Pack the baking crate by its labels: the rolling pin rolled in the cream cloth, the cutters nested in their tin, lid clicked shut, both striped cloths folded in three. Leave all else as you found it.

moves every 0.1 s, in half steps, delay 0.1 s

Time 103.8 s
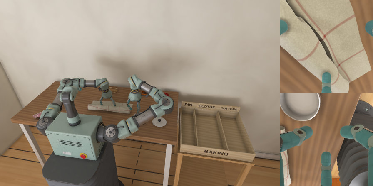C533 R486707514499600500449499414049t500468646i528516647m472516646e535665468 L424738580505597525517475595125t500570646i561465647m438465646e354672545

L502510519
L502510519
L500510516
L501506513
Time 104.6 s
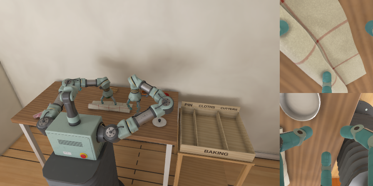C533 R486707515499600500449499414049t500468646i528516647m472516646e535665468 L425738585504597525517475595123t500570646i559465647m440466647e356673545

L491476467i502500499m498499500
L490484463
L489490458i502500500
L490498463
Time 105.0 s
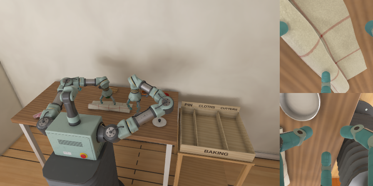C533 R486707514499600500449499414049t500468646i528516647m472516646e535665467 L424735582504597526517474595123t500570646i559464646m441465647e354670545

L491500469
L495500478
L497498487
hold
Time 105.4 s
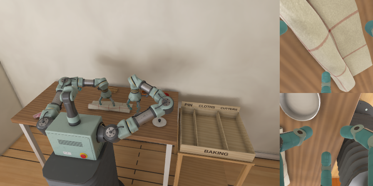C533 R486707514499600500449499414049t500468646i528516647m472516646e535665467 L423735576504597526517474595124t500570646i561464647m440465647e352669545

hold
hold
L497502495
L496508493
L496516491
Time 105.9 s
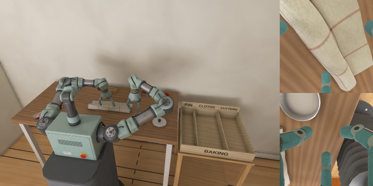C533 R486707515499600500449499414049t500468646i528516647m472516646e535665467 L423735575504597525517474595124t500570646i561464647m440465647e352669545

L496522491
L497522497
L499520504
L500514510
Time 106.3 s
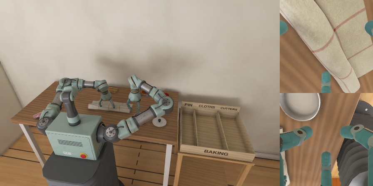C533 R486707514499600500449499414049t500468646i528516647m472516646e535665467 L423738574504597525517474595124t500570646i561464647m440465647e351671545

L500508510
L500502510
L501494513
L502492517
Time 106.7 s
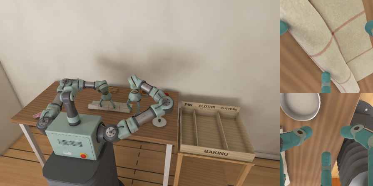C533 R486707515499600500449499414049t500468646i528516647m472516646e535665467 L423740576504597525517474595125t500570646i561464646m440465647e352673545

L502490519i500501500
L502492519
L502492519
L501492521
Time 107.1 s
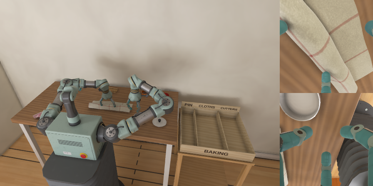C533 R486707514499600500449499414049t500468646i528516647m472516646e535665467 L423739579504597525517474595124t500570646i561465646m440465647e353673545

L501492521
L501492521
L504492519
L504494519
